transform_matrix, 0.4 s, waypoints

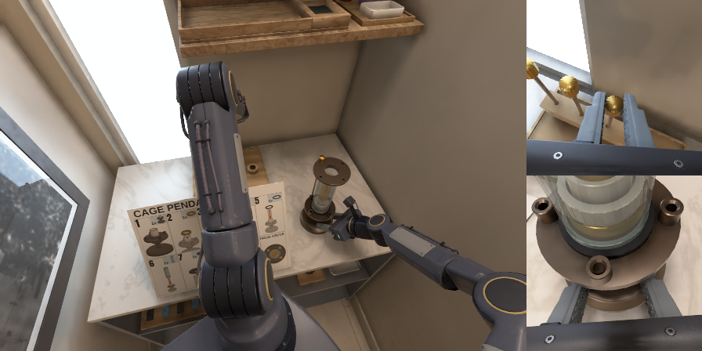R 453 287 767, -8 71 -70, 99 11 0, 50. L 333 781 943, 5 72 -69, 100 -7 0, 17. Base. Head 54 50. Camera 17 64 1541, 38 52 -77, 81 -59 0
right matrix: -0.081 0.993 -0.081 0.453 0.696 0.115 0.708 0.287 0.713 0.000 -0.701 0.767; gripper: 0.050
left matrix: 0.049 0.997 0.053 0.333 0.691 -0.072 0.719 0.781 0.721 0.001 -0.693 0.943; gripper: 0.017
base: 0.000 0.000 0.000
head: 0.940 0.872

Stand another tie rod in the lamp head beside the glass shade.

right matrix: -0.081 0.994 -0.077 0.452 0.706 0.112 0.699 0.286 0.704 0.002 -0.710 0.760
left matrix: 0.047 0.997 0.055 0.333 0.689 -0.072 0.721 0.782 0.723 0.004 -0.691 0.983; gripper: 0.015
base: 0.000 0.000 -0.001
head: 0.937 0.872
